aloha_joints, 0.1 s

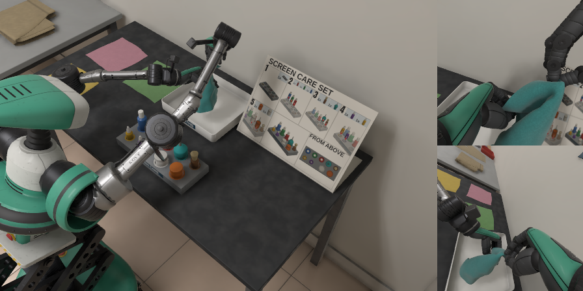R joints 139 20 -72 26 105 -93 -39, 714 -196 259, 4 5 -100, 59 80 6, 0, tips 15 45 122, 21 57 125, 4 55 124, -13 53 122, -28 55 109. L joints 115 8 -79 72 46 -45 116, 740 -181 131, 25 -84 -49, -96 -29 0, 0, tips 16 -45 122, 21 -54 125, 4 -48 124, -13 -47 122, -28 -50 109. Torso joints 60. Base. Camera -159 -912 1124, 52 41 -75, 62 -78 1
[2.001, 0.143, -1.377, 1.250, 0.795, -0.788, 2.028, 0.00, 0.016, -0.045, 0.122, 0.021, -0.054, 0.125, 0.004, -0.048, 0.124, -0.013, -0.047, 0.122, -0.028, -0.050, 0.109, 2.433, 0.351, -1.260, 0.449, 1.838, -1.621, -0.678, 0.00, 0.015, 0.045, 0.122, 0.021, 0.057, 0.125, 0.004, 0.055, 0.124, -0.013, 0.053, 0.122, -0.028, 0.055, 0.109, 0.060, 0.000, 0.000, 0.000]

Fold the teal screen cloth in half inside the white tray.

[2.015, 0.166, -1.374, 1.256, 0.862, -0.792, 1.946, 0.00, 0.017, -0.061, 0.115, 0.020, -0.044, 0.121, 0.005, -0.044, 0.122, -0.012, -0.048, 0.122, -0.027, -0.049, 0.109, 2.405, 0.432, -1.262, 0.601, 1.823, -1.572, -0.545, 0.00, 0.017, 0.057, 0.116, 0.020, 0.047, 0.121, 0.004, 0.053, 0.123, -0.013, 0.053, 0.122, -0.027, 0.054, 0.109, 0.060, 0.000, 0.000, 0.000]
